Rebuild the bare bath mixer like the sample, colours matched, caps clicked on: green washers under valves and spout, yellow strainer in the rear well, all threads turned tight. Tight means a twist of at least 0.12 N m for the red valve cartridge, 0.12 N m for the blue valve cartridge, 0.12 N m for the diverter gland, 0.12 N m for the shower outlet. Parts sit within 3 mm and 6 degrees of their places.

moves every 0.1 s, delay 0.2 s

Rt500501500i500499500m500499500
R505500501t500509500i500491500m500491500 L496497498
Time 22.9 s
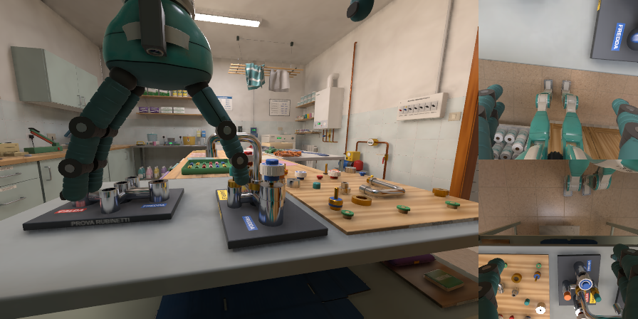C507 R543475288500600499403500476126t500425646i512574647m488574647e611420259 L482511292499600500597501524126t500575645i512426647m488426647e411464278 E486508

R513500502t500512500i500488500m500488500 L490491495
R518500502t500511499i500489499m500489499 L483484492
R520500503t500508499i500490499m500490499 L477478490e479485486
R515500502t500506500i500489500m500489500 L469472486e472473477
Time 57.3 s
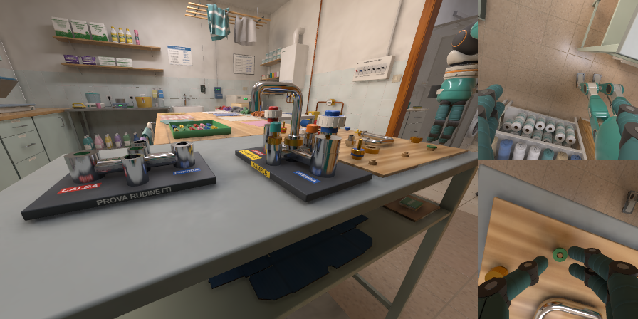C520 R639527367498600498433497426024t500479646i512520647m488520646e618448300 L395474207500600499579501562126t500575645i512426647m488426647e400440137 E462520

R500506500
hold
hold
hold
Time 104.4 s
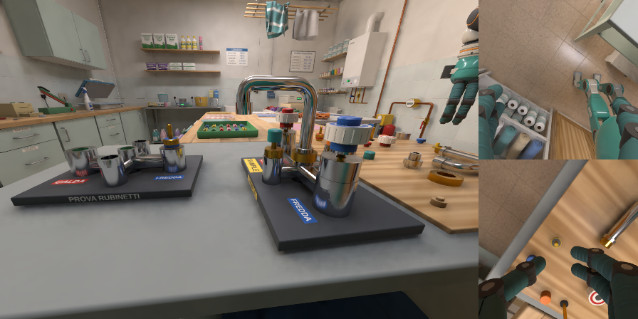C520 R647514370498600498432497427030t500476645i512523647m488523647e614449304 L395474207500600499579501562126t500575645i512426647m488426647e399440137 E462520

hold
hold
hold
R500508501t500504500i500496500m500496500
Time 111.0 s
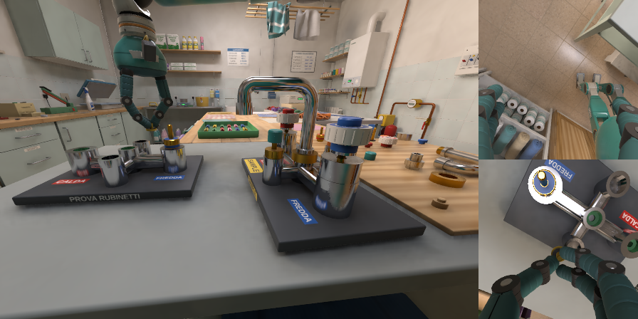C520 R451512343498600497423497436000t500492646i512510647m488504645e526454332 L395474207500600499579501562126t500575645i512426647m488426647e400440137 E462520

R499500500
hold
hold
R505503497498500499500
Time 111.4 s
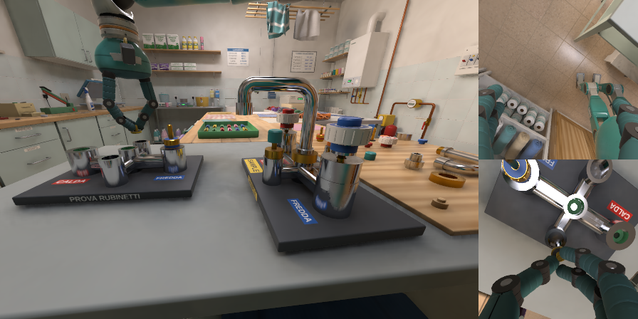C520 R445513342498600498423497437000t500492646i512510647m488504645e520454330 L395474207500600499579501562126t500575645i512426647m488426647e400440137 E462520

R509506495496500499500
R507507495
R504507497
R502507499
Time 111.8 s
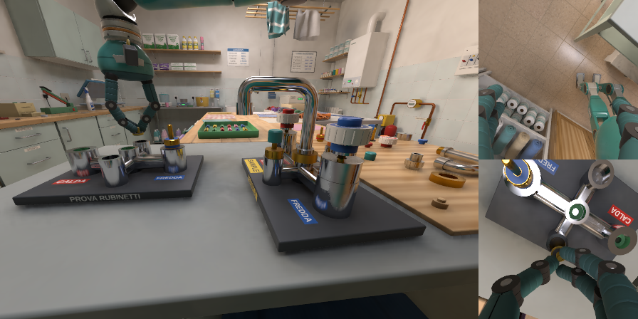C520 R447515341498600496423496437000t500492646i512510647m488504645e522455330 L395474207500600499579501562126t500575645i512426647m488426647e400440137 E462520

R501506500
R500504500
R500503500
hold
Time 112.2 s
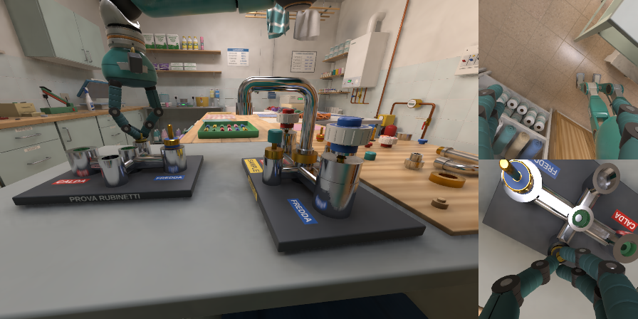C520 R448517340498600495423495437000t500492646i512510647m488504645e523457331 L395474207500600499579501562126t500575645i512426647m488426647e400440137 E462520

hold
hold
Rt500502499i500496498
Rt500499500i500499500
Rt500498500i500502500m500502500
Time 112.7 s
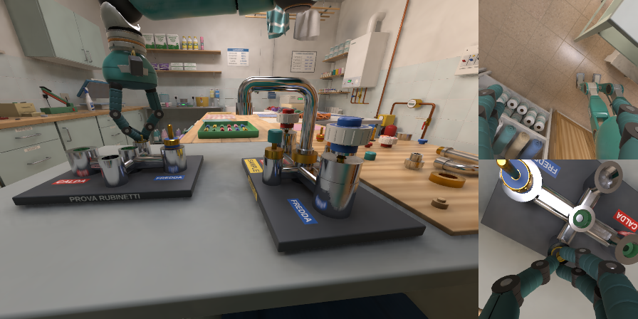C520 R448518340498600495423495437000t500492646i512510647m488504645e523457331 L395474207500600499579501562126t500575645i512426647m488426647e400440137 E462520

Rt500497500i500503500m500503500
Rt500497500i500504500m500505501
Rt500492500i500507500m500509501
Rt500485499i500513499m500517501
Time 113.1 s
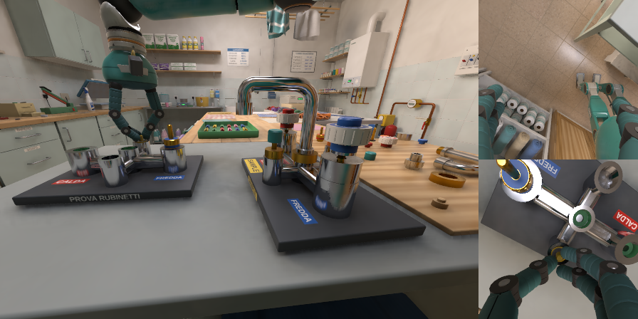C520 R448518340498600495423495437002t500490646i512512647m488505645e523457331 L395474207500600499579501562126t500575645i512426647m488426647e400440137 E462520

Rt500488499i500510499m500514501
hold
Ri500502500m500504500
Rm500502500
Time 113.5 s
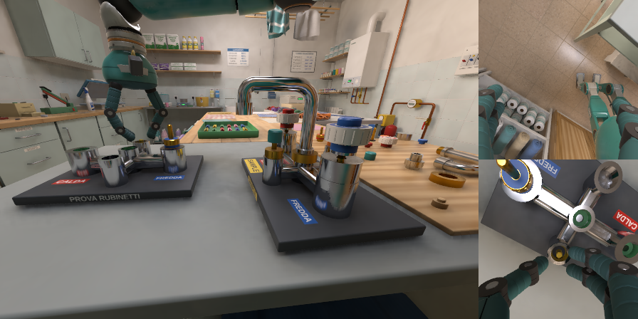C520 R448518340498600495423495437026t500477646i512522647m488519646e523457331 L395474207500600499579501562126t500575645i512426647m488426647e400440137 E462520

hold
R501495499501500500500
R503486499503500501500
R512477499503495501500
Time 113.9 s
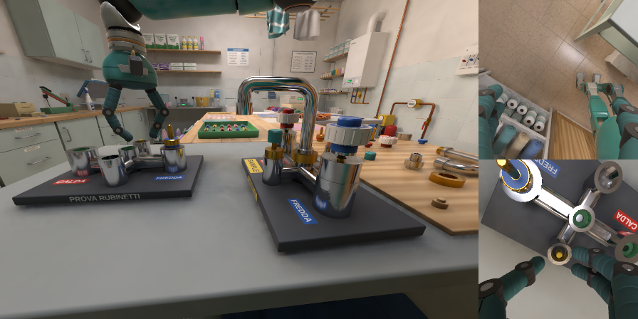C520 R448518340498600495423496437032t500475645i512524647m488523646e523457331 L395474207500600499579501562126t500575645i512426647m488426647e400440137 E462520

R526474499502486500500
R540474498500476500500
R551475497500467500500
R558479497500462500500
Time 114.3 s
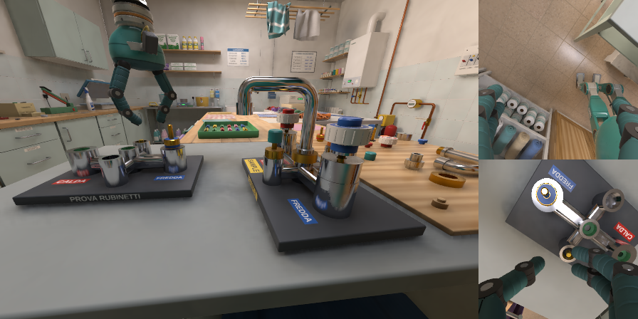C520 R456508339498600498433497426032t500475645i512524647m488523646e530452333 L395474207500600499579501562126t500575645i512426647m488426647e400440137 E462520

R561484498500460499500
R561488497500460499500
R562489497500460499500e558492492
R562489497500460499500
